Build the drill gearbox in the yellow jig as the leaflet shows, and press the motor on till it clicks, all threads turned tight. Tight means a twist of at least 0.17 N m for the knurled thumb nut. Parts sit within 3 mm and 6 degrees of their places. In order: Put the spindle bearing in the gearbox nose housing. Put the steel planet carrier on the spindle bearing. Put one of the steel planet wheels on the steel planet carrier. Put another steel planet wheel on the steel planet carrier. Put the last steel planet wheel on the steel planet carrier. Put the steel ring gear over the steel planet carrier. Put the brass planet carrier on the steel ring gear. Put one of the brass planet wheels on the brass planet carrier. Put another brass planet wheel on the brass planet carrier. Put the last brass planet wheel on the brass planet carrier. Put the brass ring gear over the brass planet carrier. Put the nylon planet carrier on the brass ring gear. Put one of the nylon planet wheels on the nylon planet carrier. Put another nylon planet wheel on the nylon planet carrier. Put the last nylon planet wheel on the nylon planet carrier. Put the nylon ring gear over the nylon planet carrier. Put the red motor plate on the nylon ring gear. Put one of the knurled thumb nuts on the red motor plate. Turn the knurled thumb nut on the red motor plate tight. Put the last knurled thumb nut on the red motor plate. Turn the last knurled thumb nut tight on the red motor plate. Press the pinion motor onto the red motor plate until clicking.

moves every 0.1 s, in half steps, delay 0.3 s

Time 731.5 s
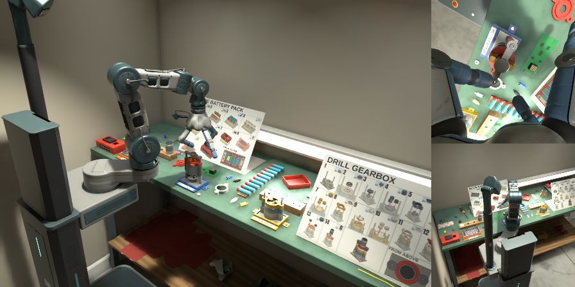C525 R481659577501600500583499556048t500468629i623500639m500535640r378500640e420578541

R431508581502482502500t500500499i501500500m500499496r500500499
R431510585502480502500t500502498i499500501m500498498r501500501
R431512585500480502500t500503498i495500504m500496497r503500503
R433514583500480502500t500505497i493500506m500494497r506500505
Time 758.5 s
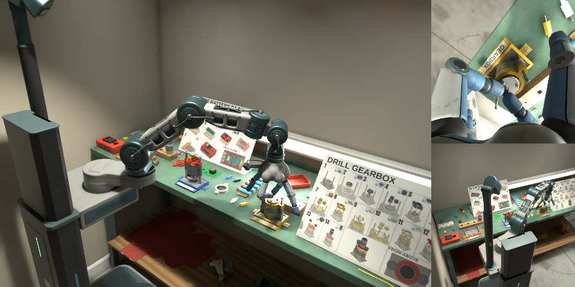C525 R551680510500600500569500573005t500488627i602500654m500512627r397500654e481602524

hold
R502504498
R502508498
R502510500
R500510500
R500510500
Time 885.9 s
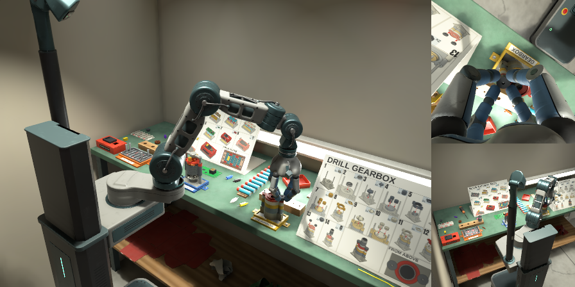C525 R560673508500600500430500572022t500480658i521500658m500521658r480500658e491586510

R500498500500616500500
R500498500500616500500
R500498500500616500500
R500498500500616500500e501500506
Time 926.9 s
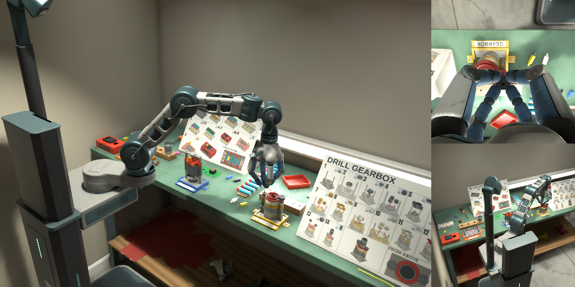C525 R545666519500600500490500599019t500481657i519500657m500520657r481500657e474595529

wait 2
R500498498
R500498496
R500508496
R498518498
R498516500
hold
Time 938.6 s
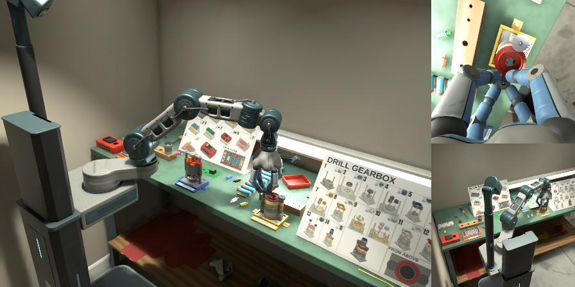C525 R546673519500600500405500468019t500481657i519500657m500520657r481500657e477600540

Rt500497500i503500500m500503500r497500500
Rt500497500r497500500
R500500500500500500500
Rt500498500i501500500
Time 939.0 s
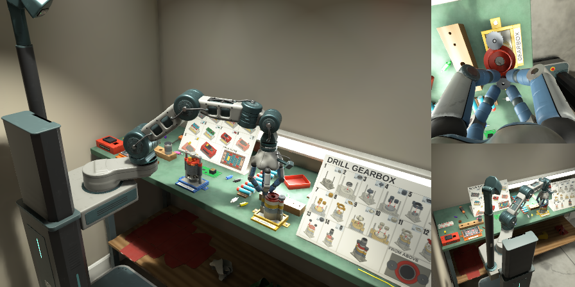C525 R546673519500600500400500509022t500480657i521500657m500521658r479500657e477601541

Rt500498500i501500500m500501500r499500500
Ri502500500r499500500
Rm500501500r499500500
Rm500501500r499500500
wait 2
R498500500500454500500
R498500500500406500500
R500498500500386500500
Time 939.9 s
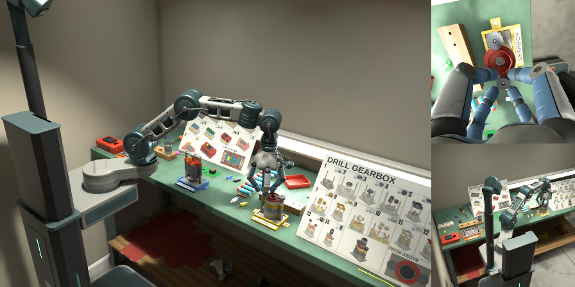C525 R546673519500600500400500509029t500476657i524500657m500524658r476500657e477601541

R500500500500384500500
R500500500500384500500
R500500500500384500500
R500498500500384500500
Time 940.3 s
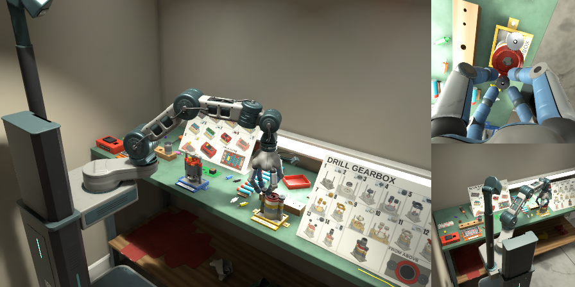C525 R546673519500600500410500457030t500476657i524500657m500524658r476500657e477600540

R500500500500384500500
R500500500500386500500
R500500500500386500500
R504500502500384498500
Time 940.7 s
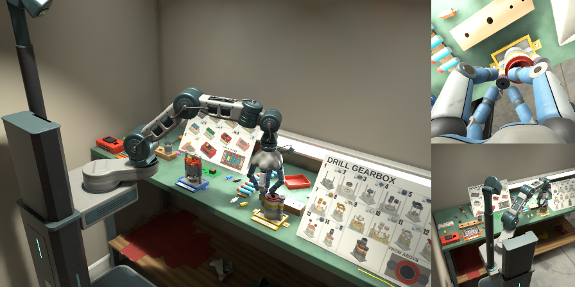C525 R546673519500600500472500404030t500476657i524500657m500524658r476500657e477599539

R506502503500382500500i497500500
R504504504500382500500i491500498m500506502
R502502502500382500500m500504501
R498498498500384500500i498500499m500501500e498494480
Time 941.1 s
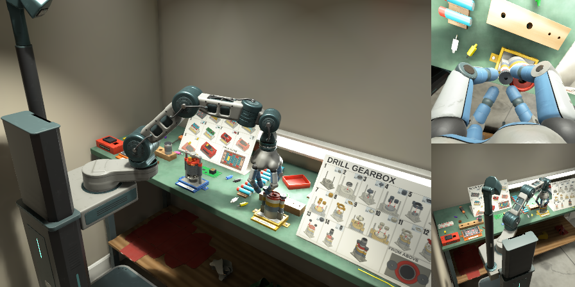C525 R545672519500600500551500414025t500476657i532500659m500520656r476500657e476597537

R498500498500384500500
R500500498500384500500
R500500502500384500500
R502500502500384502500
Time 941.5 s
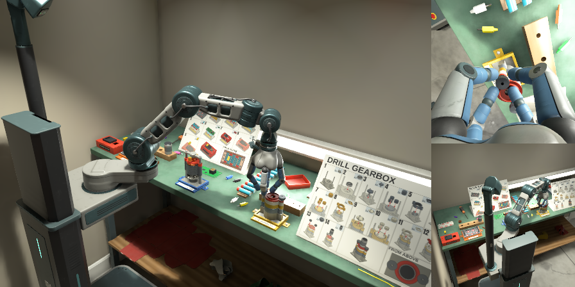C525 R546673519500600500598500481030t500476657i524500657m500525657r476500657e476596535

R500500500500384500500
R500500500500384500500
R498500500500386500500
R500500500500386500500
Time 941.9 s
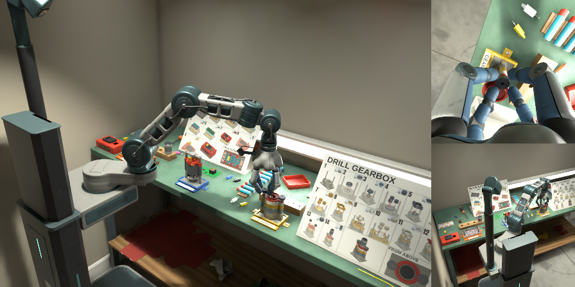C525 R546673519500600500580500561030t500476657i524500657m500525657r476500657e476596532

R500500500500384500500t500504500i496500500m500496500r504500500
R500500502500384500500
R500500500500384500500t500504500i496500500m500496500r505500500
R500500500500384500500t500504500i496500500m500496500r505500500
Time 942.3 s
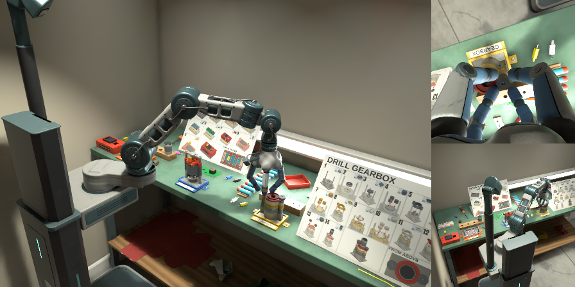C525 R546673519500600500509500600030t500476657i524500657m500525657r476500657e475596529

R500500500500400500500t500499500i499500500m500500501r501500500
R500500500500478500500t500502498i495500497m500495497r505500497
R500500500500562500500t500506497i490500495m500490495r510500495
R500500502500606498500t500508496i487500493m500487493r514500493
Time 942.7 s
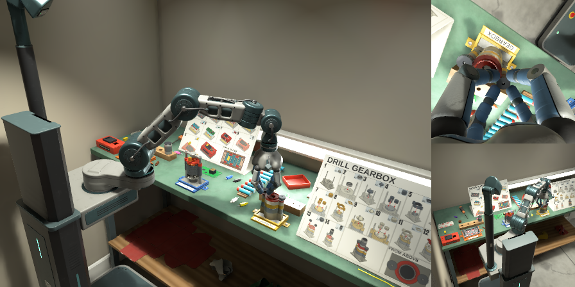C525 R546673519500600500432500573022t500480657i521500658m500521658r480500658e475596527

R500498500500616498500
R500498500500616500500
R500498500500616502500
R500498498500618500500i488500495m500490496
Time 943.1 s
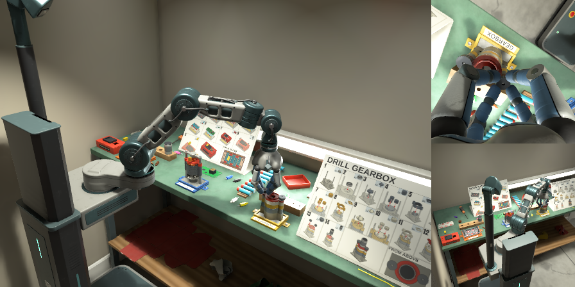C525 R546673519500600500449500586020t500481656i520500657m500520657r481500657e475596528

R500498498500618500500m500491496r512500494
R500498500500616500500
R500498500500616500500
R500498500500616500500
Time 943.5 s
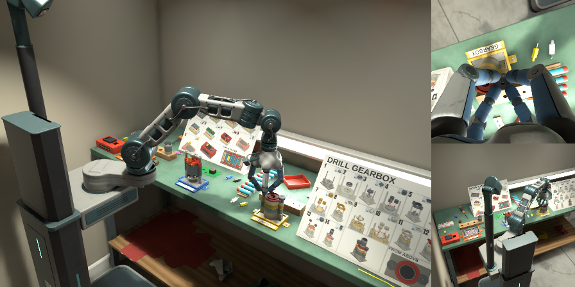C525 R546673519500600500530500595020t500480656i520500657m500518656r481500657e475596531

R500498500500616500500
R498498500500616500500
R498498500500616500500
R500498500500616500500
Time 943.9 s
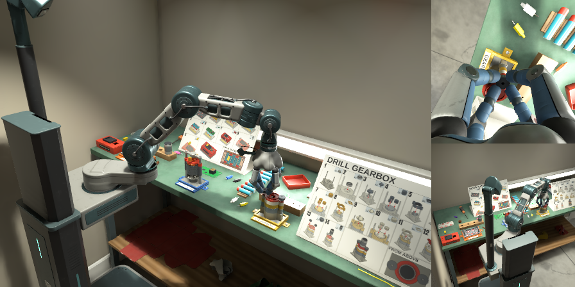C525 R546673519501600500591499542020t500480656i520500657m500519656r481500657e476596533

R500498500502616500500
R500498500502616500500t500508497i488499494r512499494
R500498500500616500500
R500498502500616500500
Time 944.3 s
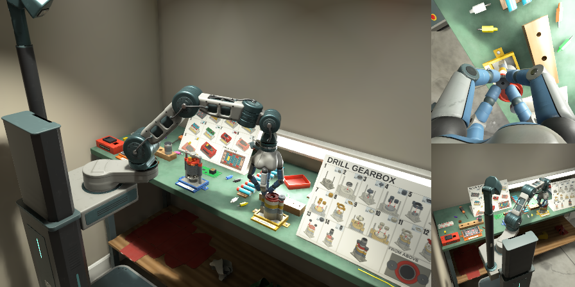C525 R546673519500600500592500460020t500480656i519500657m500519656r481500657e476597536

R500498502500616500500i488499494r512499494
R500498500500616500500t500508496i488499494r512499494
R500498500500616500500i489499495r511499495
R500498500500616500500i489499495r511499495
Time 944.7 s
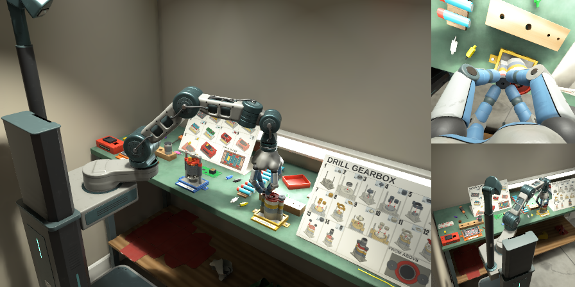C525 R546673519500600500532500405020t500480657i519500657m500519656r481500657e476598537

R500498500500616500500i489498494r512498494
R500498500500616500500i488498494r512498494
R500498500500614500500i488498494r513498494
R500498500500614500500i488498494r513498494
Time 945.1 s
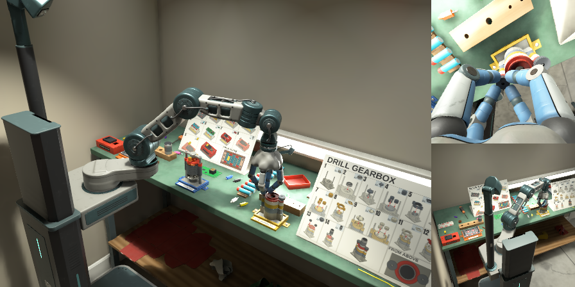C525 R546673519500600500451500413019t500481656i519500657m500519656r481500657e477599539

R500498500500608500500t500506498i491499496m500493497r510499496
R500498500500570500500t500502499i497500498m500498499r503500498
R500500500500528500500t500499500i501500500m500501500r499500500
Rt500497500i503500500m500503500r497500500
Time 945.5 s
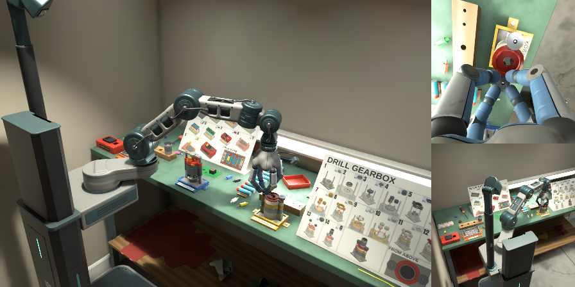C525 R546673519500600500403500478019t500481656i519500657m500519656r481500657e477601540

Ri502500500
hold
R500500500i501500500r498500500
Rt500499500i502500500m500501500
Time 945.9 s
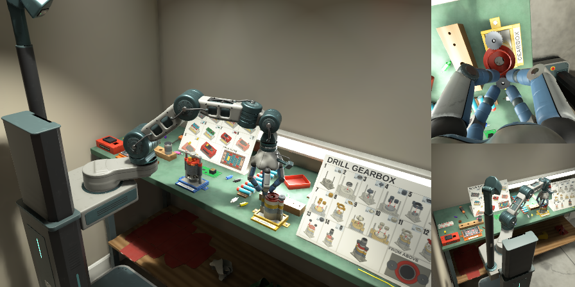C525 R546673519500600500400500509023t500479657i521500657m500521657r479500657e477601541

Rm500502500
Rt500499501m500502501r499500500
Rt500499501
hold
R500500500500476500500t500499500
R500500500500430500500
R500500500500396500500
R500500500500386500500
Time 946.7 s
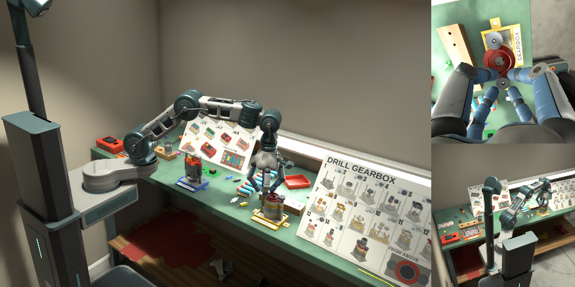C525 R546673519500600500400500509030t500476657i524500657m500525658r476500657e477601541

R500500500500384500500
R500500500500384500500
R500498500500384500500
R500498500500384500500
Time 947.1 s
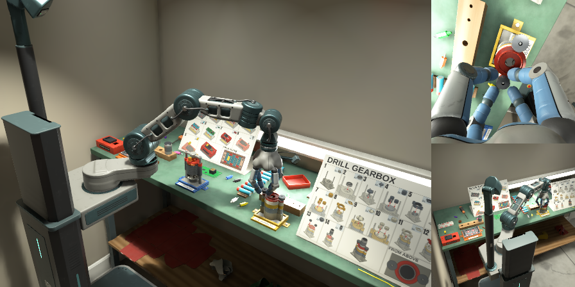C525 R546673519500600500414500448030t500475657i524500657m500525658r476500657e477600540

R500500500500384500500
R500500500500386500500
R500500500500384498500
R504502502500382498500i499500500
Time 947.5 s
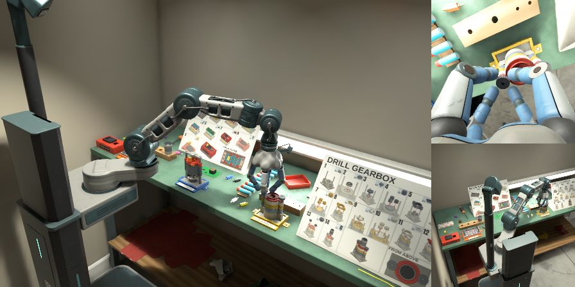C525 R546673519500600500481500402030t500475657i524500657m500525658r476500657e477599539

R504504504500382500500m500504501
R503506506500382502500i487500497m500507503
R502500500500384502500i495500499m500503501
R498498498500384500500m500501500
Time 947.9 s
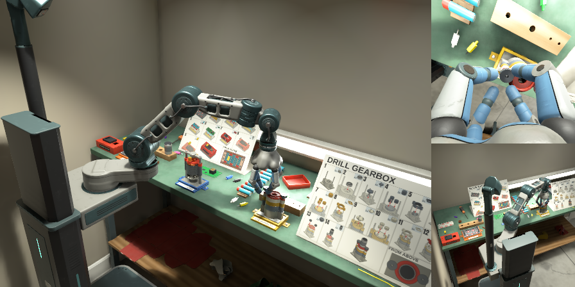C525 R545672518501600500559499420025t500475657i535500660m500519655r476500657e476597537

R500500500500384500500
R500500502500384500500i501500500e498494482
R500500500500384500500
R498500498500384500500
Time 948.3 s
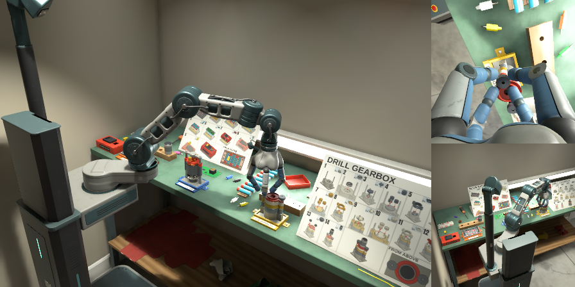C525 R546673519500600500600500491031t500475657i524500658m500525658r476500657e476597535

R500500502500384500500
R500498502500384500500
R500500498500384500500
R500500498500384500500
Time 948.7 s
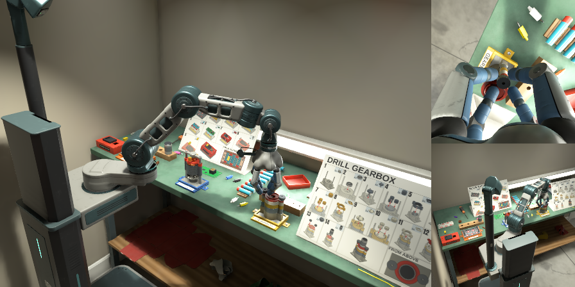C525 R546673519500600500573500568031t500475657i525500658m500525657r476500657e475596532

R500500502500384500500t500505500i495500500m500495500r505500500
R500500502500384500500
R500500500500386500500t500505500i495500500r505500500
R500500500500386500500i495500500m500495500r505500500
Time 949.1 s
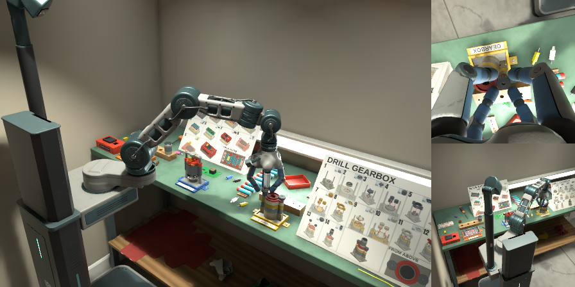C525 R546673519500600500498500600031t500475657i525500658m500525657r476500657e475596529

R500500500500434500500t500502499i496500498m500497498r503500498
R500500500500522500500t500505498i491500496m500492496r508500496
R500500500500590500500t500508496i487500493m500487493r513500493
R500500500500614500500t500508496i486500493r514500493
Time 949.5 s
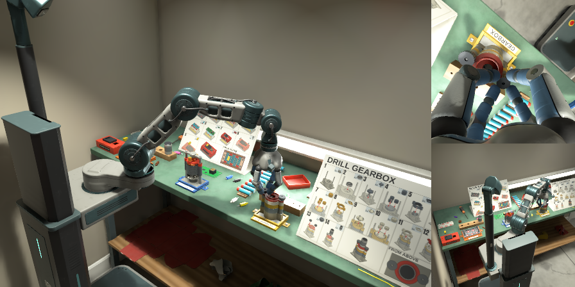C525 R546673519500600500425500566022t500480658i521500658m500521658r480500658e475596527

R500500500500616500500m500487494
R500498500500616500500t500507497
R500500500500616500500
R500500500500616500500
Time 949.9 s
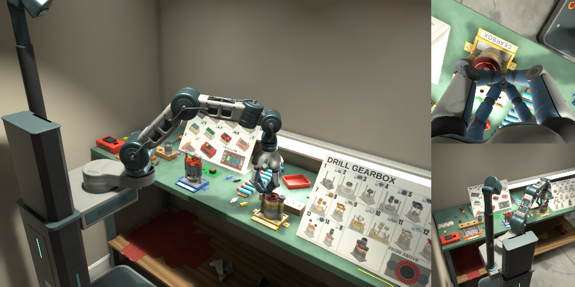C525 R546673519500600500458500591017t500482656i518500657m500518656r482500657e475596528

R500500500500616500500m500487494
R500500500500616500500
R500500500500616500500
R500500500500616502500
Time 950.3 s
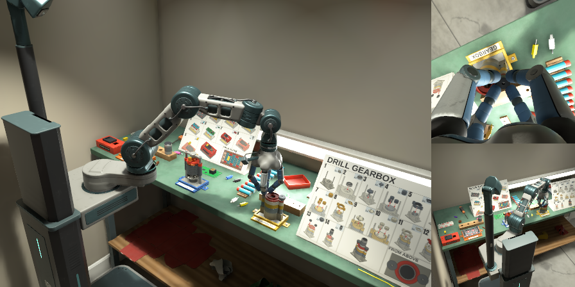C525 R546673519500600500540499592019t500481657i519500657m500519657r481500657e475596531

R500500500500616502500
R500500500500616500500
R500500500500616500500
R500500500500616500500
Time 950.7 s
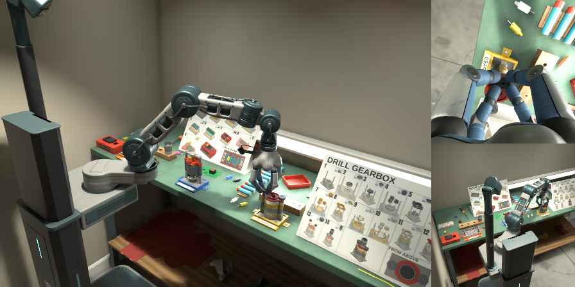C525 R546673519500600500595500532019t500481657i519500657m500519657r481500657e476596534

R502500500500616500500
R500500500500616500500
R500500500500616500500
R500500500500616500500
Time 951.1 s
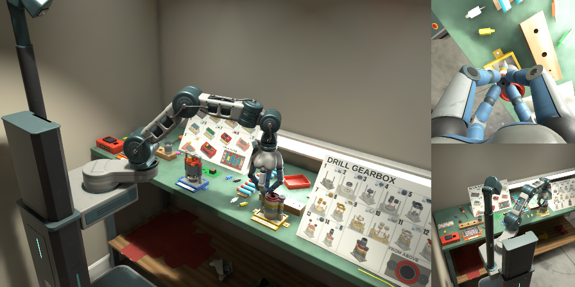C525 R545673519500600500587500451019t500481657i519500657m500519657r481500657e476597536

R500500500500616500500
R500500500500616500500
R500500500500616500500
R500500500500614500500
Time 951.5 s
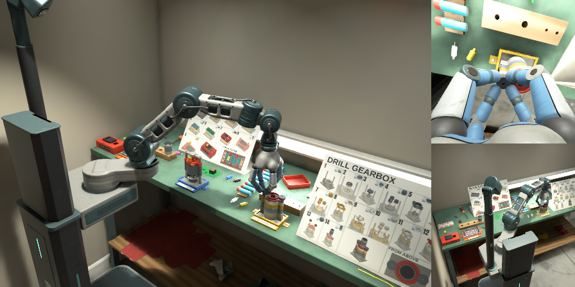C525 R546673519500600500522500402019t500481657i519500657m500519657r481500657e477598538

R500500500500614500500
R500500500500616500500
R500500500500616500500
R500500500500616500500
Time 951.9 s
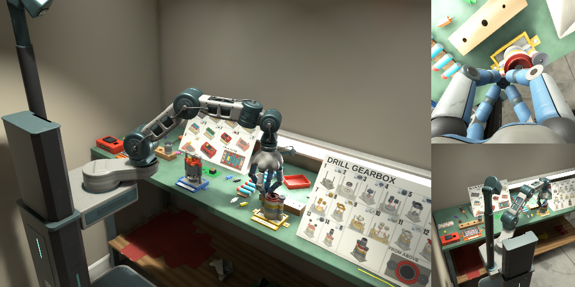C525 R546673519500600500442500418019t500481657i519500657m500519657r481500657e477600539

R500500500500592500500t500504498i493500497m500493497r507500497
R500500500500548500500t500499500i500500501m500499500r499500500
Rt500498500i502500500m500502500r498500500
Rt500496500i504500500m500504500r496500500
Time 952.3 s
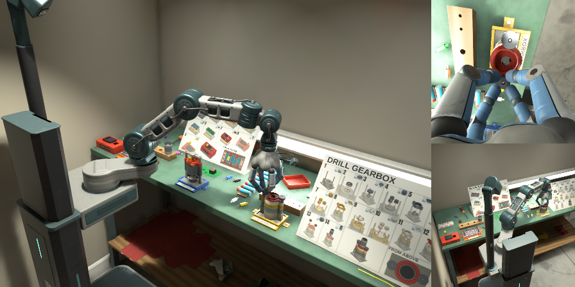C525 R546673519500600501401500488019t500481657i519500657m500519657r481500657e477601540

Ri503500499
Rt500498500r498500500
Rt500499500
Ri501500500
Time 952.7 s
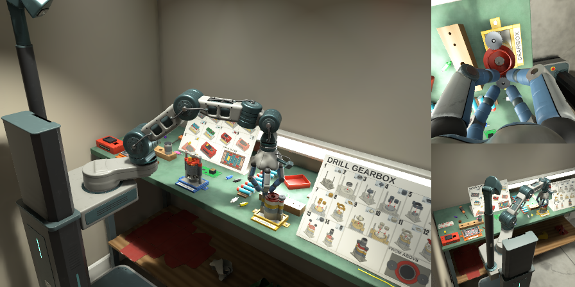C525 R546673519500600500400500509024t500479657i522500658m500522657r478500657e477601541

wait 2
R500500500500454500500
R500500500500406500500
R502500500498386500500
R506502503498382500500
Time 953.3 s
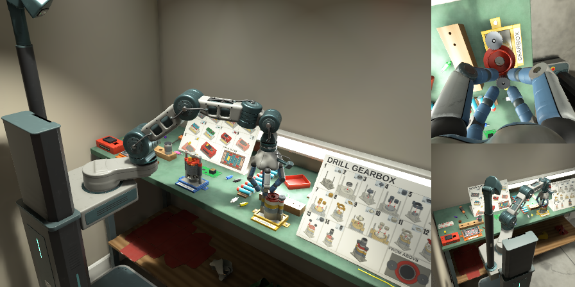C525 R546673519500600500400500506028t500476657i524500657m500524657r477500657e477601541

R500500500500382500500
R498498498500384500500r499500500
R500498498500384500500
R502500502500384500500m500501500
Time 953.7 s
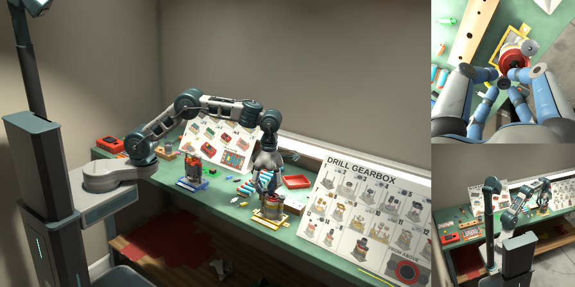C525 R546673519500600500427500431029t500476657i524500657m500524657r477500657e477600540

R500500500500384500500
R498500500500384500500
R500500500500384500500
R500500500500384500500
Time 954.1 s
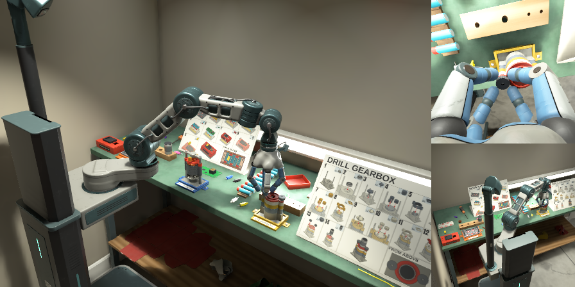C525 R546673519500600500502500400029t500476657i524500657m500524657r476500657e477598539

R500500500500384500500
R500500500500386500500
R500500500500386500500
R500500500500384502500e498496482
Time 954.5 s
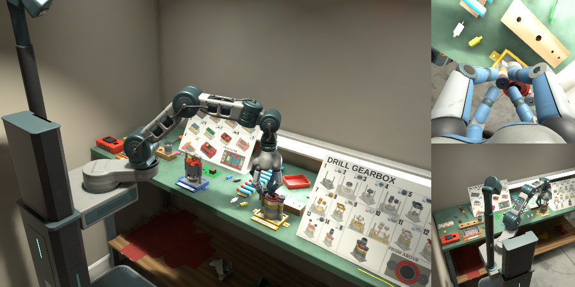C525 R546673519500600500576500435030t500476657i524500657m500525657r476500657e476597537

R500500500500384502500
R498500500500384500500
R498500502500384500500
R500500502500384500500
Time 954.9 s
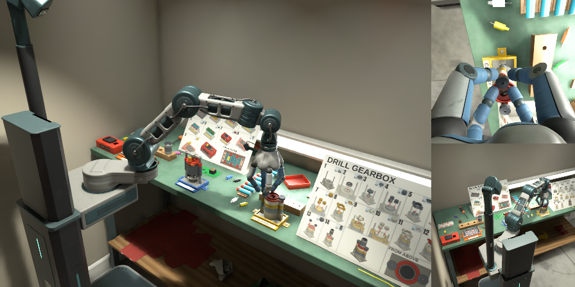C525 R546673519500600500599500513030t500476657i524500657m500525657r476500657e476596534

R502500500500384500500
R500500498500384500500
R500498500500386500500
R500498500500386500500t500504500i496500500m500496500r504500500
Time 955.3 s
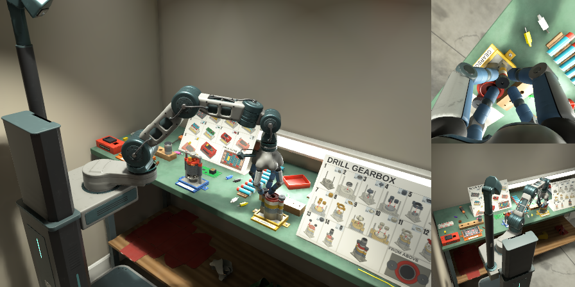C525 R546673519500600500557500582030t500476657i524500657m500525657r476500657e475596531

R500500500500384500500
R498500500500384500500t500504500i496500500m500496500r504500500
R500500500500384500500t500505500i501500500m500495500r504500500
R500500502500400500500t500501500i499500500m500499500r500500501
